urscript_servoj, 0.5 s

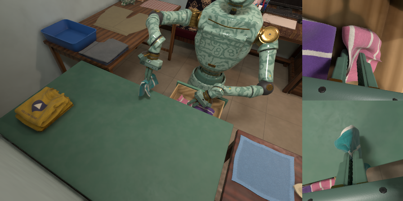R joints 120 36 -98 71 -120 91 12, 717 -267 919, 35 -2 -94, -6 -100 0, 4. L joints 61 26 -71 96 62 -54 -95, 553 -16 664, 33 -60 -73, 0 -77 64, 17. Torso joints 168. Base. Camera 1311 67 1541, -57 -29 -77, -49 87 3
servoj([2.0916, 0.6247, -1.7191, 1.2361, -2.0946, 1.5929, 0.2109]) # right
rq_move(247) # right
servoj([1.0633, 0.4600, -1.2419, 1.6785, 1.0831, -0.9417, -1.6602]) # left
rq_move(214) # left
set_torso([0.168])
set_base([0.000, 0.000, 0.0000])

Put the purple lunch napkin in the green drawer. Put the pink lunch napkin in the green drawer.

rq_move(242) # right
servoj([1.0787, 0.5361, -1.2307, 1.7633, 1.1259, -0.9667, -1.6463]) # left
set_base([0.000, 0.000, 0.0001])
